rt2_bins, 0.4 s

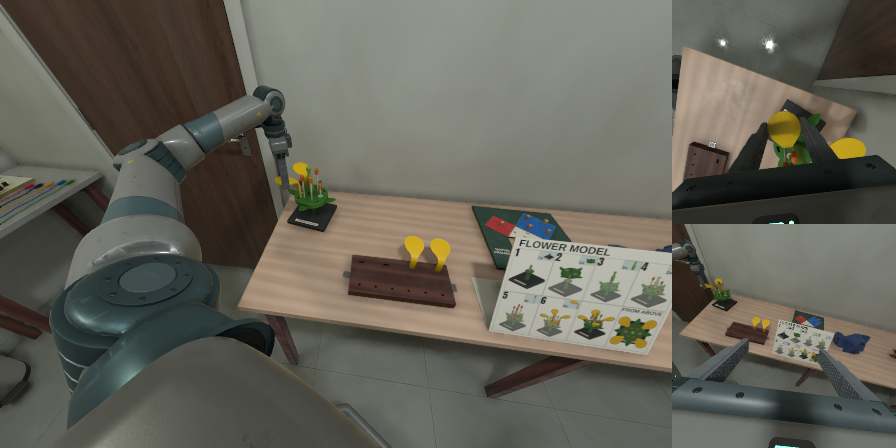R 352 -358 1480, 63 46 -62, 60 -80 2, 128. L 533 636 1064, 0 -1 -100, 51 86 -1, 58. Base. Head 39 44. Camera 116 53 1515, 55 45 -70, 63 -77 0

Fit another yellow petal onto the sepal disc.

0 128 128 128 128 128 128 0 128 132 122 128 128 132 143 128 128 128 128 128
